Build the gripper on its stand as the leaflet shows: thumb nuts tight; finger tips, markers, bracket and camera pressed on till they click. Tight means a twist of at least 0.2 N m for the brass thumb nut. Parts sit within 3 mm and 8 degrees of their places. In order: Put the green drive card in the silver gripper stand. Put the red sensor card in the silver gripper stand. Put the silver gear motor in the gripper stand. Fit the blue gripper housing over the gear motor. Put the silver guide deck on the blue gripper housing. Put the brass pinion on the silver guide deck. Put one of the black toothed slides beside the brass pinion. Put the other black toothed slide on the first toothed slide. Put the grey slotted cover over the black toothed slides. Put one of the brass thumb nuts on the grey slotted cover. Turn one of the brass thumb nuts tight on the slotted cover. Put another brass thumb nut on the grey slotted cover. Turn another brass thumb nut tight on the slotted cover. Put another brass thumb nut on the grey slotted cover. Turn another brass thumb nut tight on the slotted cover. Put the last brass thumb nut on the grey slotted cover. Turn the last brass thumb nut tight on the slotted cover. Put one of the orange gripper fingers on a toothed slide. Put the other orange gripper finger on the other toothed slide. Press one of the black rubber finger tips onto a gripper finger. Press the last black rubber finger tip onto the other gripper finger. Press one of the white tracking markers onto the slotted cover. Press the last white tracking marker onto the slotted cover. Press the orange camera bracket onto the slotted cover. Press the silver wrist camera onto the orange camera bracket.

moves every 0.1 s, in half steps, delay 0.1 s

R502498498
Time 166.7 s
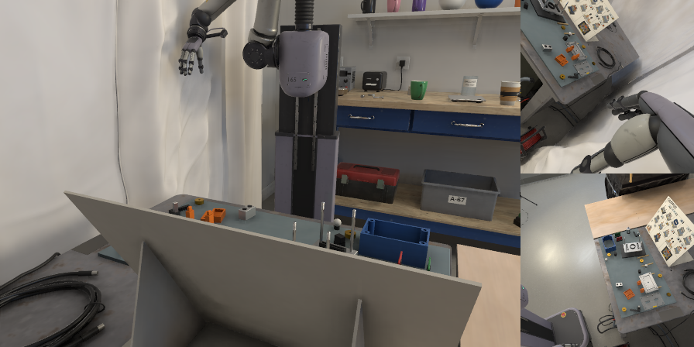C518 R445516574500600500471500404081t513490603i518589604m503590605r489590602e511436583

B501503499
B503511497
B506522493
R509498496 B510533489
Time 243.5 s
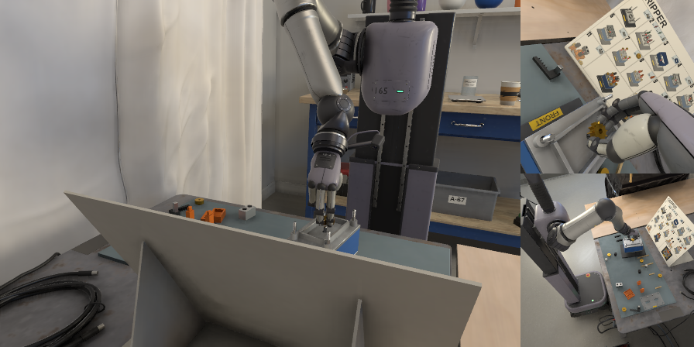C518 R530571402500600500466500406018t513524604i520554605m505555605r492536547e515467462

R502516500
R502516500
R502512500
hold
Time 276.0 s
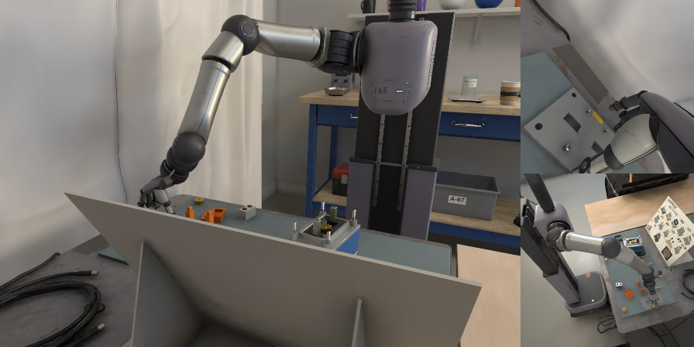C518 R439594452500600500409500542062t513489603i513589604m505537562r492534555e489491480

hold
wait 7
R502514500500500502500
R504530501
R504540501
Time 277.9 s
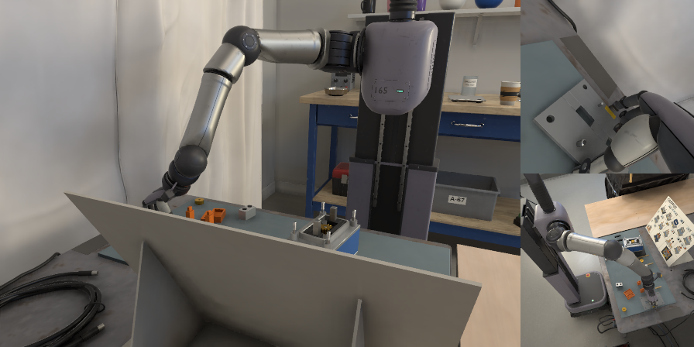C518 R439601452500600500409500542059t512490603i513586604m505537562r492534555e490497478

Rt500520503i500483503
Rm500500497
Rt501518502m500500497r500500498
Ri501484502r500500498
hold
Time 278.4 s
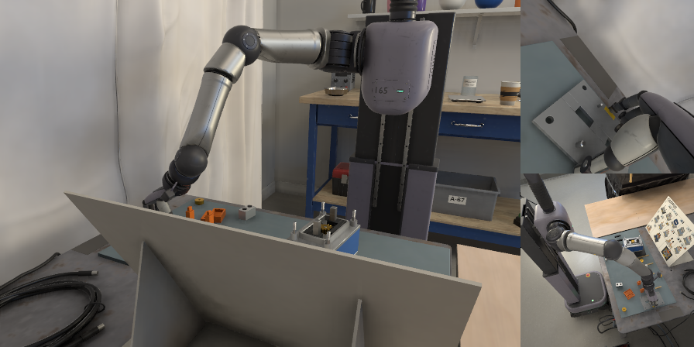C518 R439600451499600500409500542056t512492604i512584605m505537558r492534552e490497478

Rm500500497r500500498
R502502502
R502486502
R502466500m500500498r500501498
R504438499500496502500
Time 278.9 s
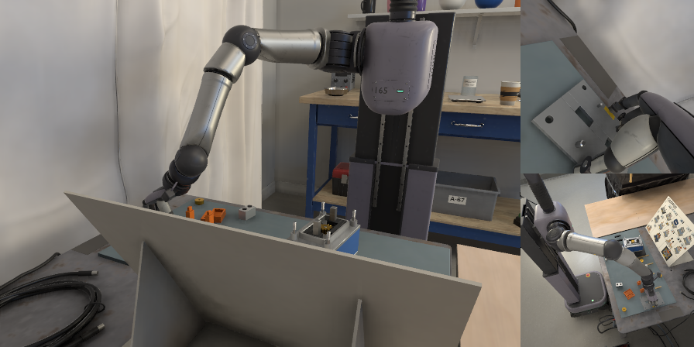C518 R439600452500600500409500542055t513493604i513584605m505537555r492534550e490497478

R513414495500490502500
R534402484500472500500e508408522
R554402474502454500500m500501499r500501499e518398522
R577418461502432500500
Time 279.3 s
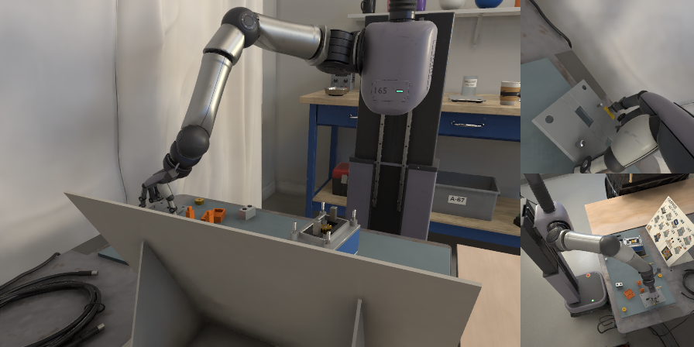C518 R441588450499600500407499535055t513493604i513584605m505537553r492535548e490485481

R594438452502416500500
R605458446502404498500
R612470443500400498500
R614476442500398498500e502472531
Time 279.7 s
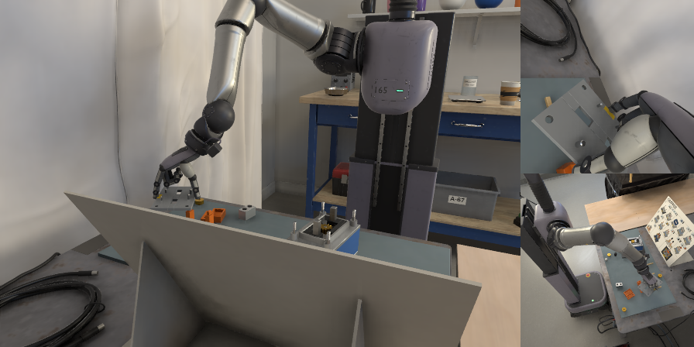C518 R456576442498600500401498489056t513493604i513584605m505538552r492536547e494470484

R614476442500396498500e497482532
R614476442500396500500
R614476440500396500500
R614478440500396500500
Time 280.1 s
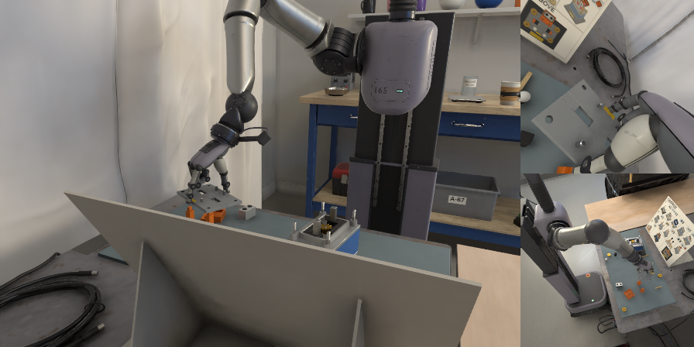C518 R475572432499600500426499433056t513493604i513584605m505538552r492536547e495465489

R612478439500396498500
R612478439500396498500
R612478439500396498500
R612478439500396498500
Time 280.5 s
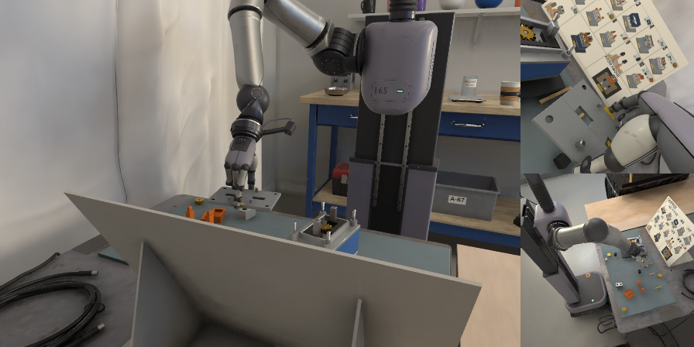C518 R495568422499600500480500402056t513493604i513584605m505538552r492536547e496464488

R611476439500396500500
R611476439500396500500
R610478441500398498500e519530439
R601486447500408498500e523534435
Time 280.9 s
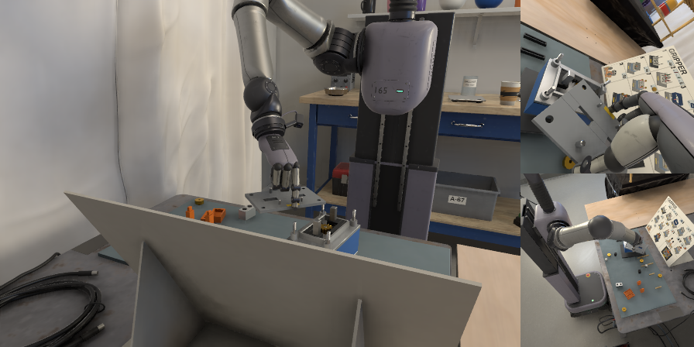C518 R514564411499600500542501409056t513493604i513584605m505538552r492536547e498466481

R585494454498424498500
R557508471498450498500
R529518486498474498500
R511518496500490500500
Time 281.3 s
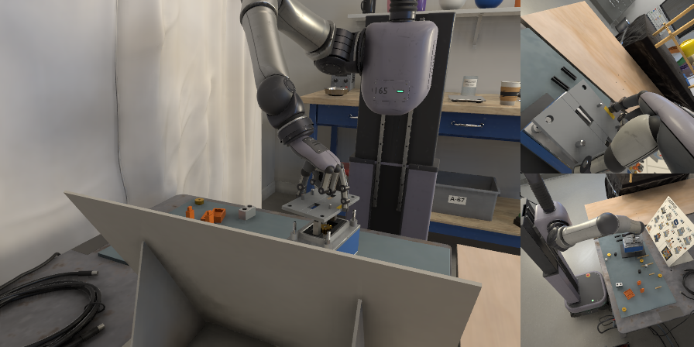C518 R529563403500600500580500440056t513493604i513584605m505538552r492536547e501472471

hold
R504502499500500500500
hold
R502498500
